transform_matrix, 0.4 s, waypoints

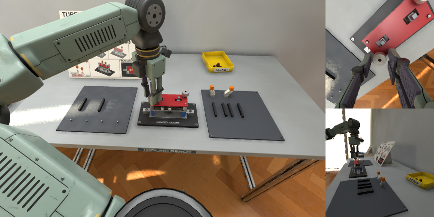R 619 44 972, 0 0 -100, -69 -72 0, 33. Base. Camera 236 1 1319, 68 1 -73, 1 -100 0
matrix: 0.723 -0.690 -0.002 0.619 -0.690 -0.723 -0.001 0.044 -0.001 0.003 -1.000 0.972; gripper: 0.033
base: 0.000 0.000 0.000

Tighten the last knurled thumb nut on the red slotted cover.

matrix: 0.976 0.219 0.001 0.618 0.219 -0.976 -0.004 0.044 0.000 0.004 -1.000 0.973
